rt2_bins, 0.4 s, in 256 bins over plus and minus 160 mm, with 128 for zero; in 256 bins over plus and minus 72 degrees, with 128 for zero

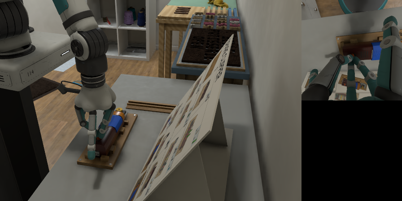R 425 -118 884, 1 -1 -100, 80 61 0, 0, tips 0 -7 147, 105 -34 136, 7 5 147, -5 3 150, -105 -34 136. Base. Camera 788 -694 1364, -30 82 -50, 94 34 0

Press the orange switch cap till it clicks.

0 130 128 147 128 128 128 217 128 108 133 135 125 123 140 144 133 114 146 132 122 126 123 128 128 128
